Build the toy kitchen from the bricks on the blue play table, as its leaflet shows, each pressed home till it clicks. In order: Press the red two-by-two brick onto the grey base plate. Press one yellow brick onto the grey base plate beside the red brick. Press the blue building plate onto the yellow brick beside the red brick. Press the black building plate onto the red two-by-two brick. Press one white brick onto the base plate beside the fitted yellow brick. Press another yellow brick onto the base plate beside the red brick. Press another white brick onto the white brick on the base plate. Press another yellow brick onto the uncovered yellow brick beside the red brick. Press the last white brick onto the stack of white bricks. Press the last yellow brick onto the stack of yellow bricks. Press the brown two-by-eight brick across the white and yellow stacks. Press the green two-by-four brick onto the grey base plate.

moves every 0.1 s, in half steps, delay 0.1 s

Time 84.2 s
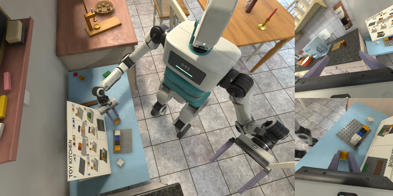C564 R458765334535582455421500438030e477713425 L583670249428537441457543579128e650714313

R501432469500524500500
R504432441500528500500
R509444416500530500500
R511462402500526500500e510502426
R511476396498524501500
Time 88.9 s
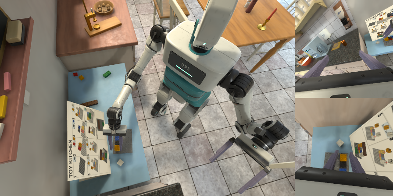C564 R462752286498583444400500504046e487711392 L583670249428537441457543579128e650714313

R516506446498536501500e506476457
R516508446493534503500e510482464
R514506450485532504500e501484476
R512512457482530507500e478470482
R508520465481530508500e461452480
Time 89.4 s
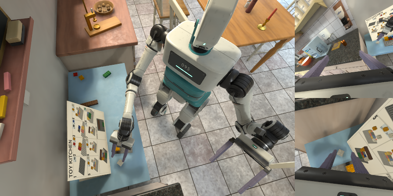C564 R466752271477580445408500539060e488705382 L583670249428537441457543579128e650714313

R499528480483528508500e463446476
R497532493487524506500e475448472
R496526498493514503500e489468480
R498518501e498490491
R501510502
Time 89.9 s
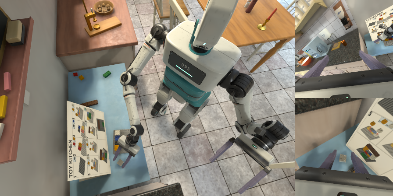C564 R467759265458570443419499558060e481693376 L583670249428537441457543579128e649714313

hold
hold
R503508500
R503514500
R504522502e505500496
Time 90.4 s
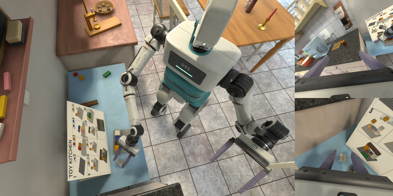C564 R467761266459571443419500558060e481694376 L583670249428537441457543579128e650714313

R503528500e507496492
R500524500
R500514500
R501508502
hold
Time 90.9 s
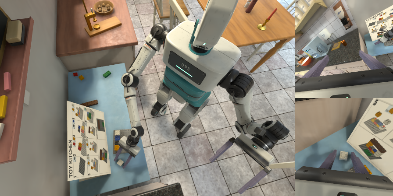C564 R467766266459571443419500558060e483694374 L583670249428537441457543579128e650714313

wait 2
R500500500500500500460
R500500500500500500460
R500500500500500500460
R500500500500500500460
R500500500500500500469
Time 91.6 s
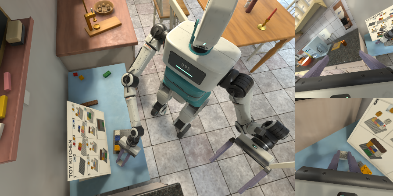C564 R467767266459571443419500558030e483694374 L583670249428537441457543579128e649714313

hold
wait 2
R500486500e489486499
R500466500497500503500e475470497
R499436498491504505500e462454497
R500414503486506508500e456440497
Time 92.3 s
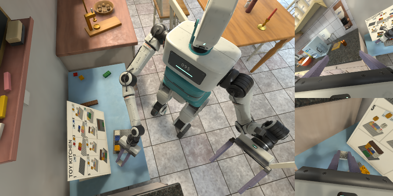C564 R467761266457569441419500559030e480691374 L583670249428537441457543579128e649714313

R503398510483508514500e458428495
R509394518478512518500e469416487
R516408533475514520500e488394466
R522432546476514522500e509394457
R515460560481514521500e521426462
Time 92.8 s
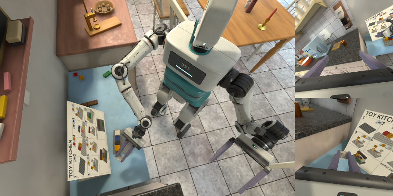C564 R470736271443549434425500566030e471669371 L583670249428537441457543579128e649714314

R509482565486516514500e526456469
R499500562497524503500
R491512559508530491500
R482522558512534486500
R475526561512534486500
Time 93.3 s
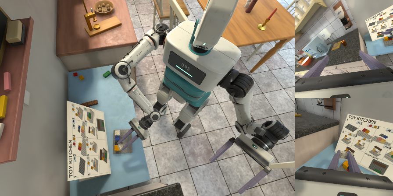C564 R470734288429544446440500580030e474659366 L583670249428537441457543579128e649714313

R467532565510532484500
R463536568509532482500e479512522
R465538564509534482500e484512518
R468538556507534484500e488514514
R477536544506532482500e490520516
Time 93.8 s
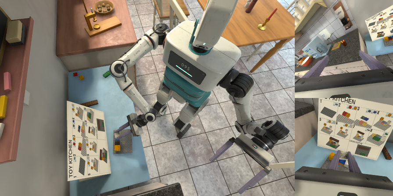C564 R462742304424558471465500593030e470663370 L583670249428537441457543579128e649714313

R483534537503532482500e494522512
R492534522503526485500e503520503
R497532513501520489500e507518497
R501524504501510494500
R500516500
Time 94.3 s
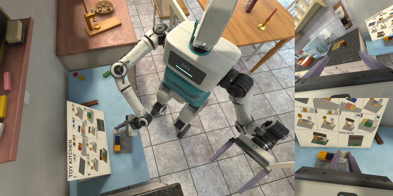C564 R458752313429570494492500600030e469668372 L583670249428537441457543579128e649714313

R500508500500500500500
hold
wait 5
R500500497
hold
R500502497
